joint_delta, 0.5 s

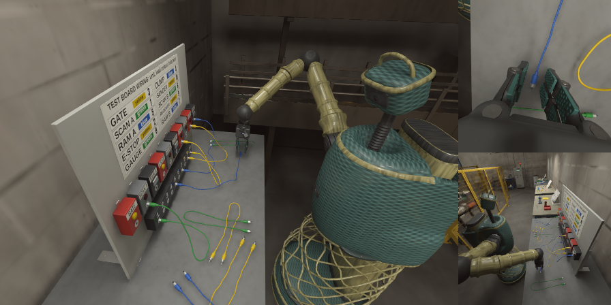R joints 161 52 8 127 -64 -57 130, 552 -379 61, 0 5 -100, 100 -4 0, 34. Torso joints 486. Base. Camera 539 746 831, 6 -81 -58, -100 -10 2

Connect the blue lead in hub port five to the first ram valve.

R465495502497476524508490 B500500500
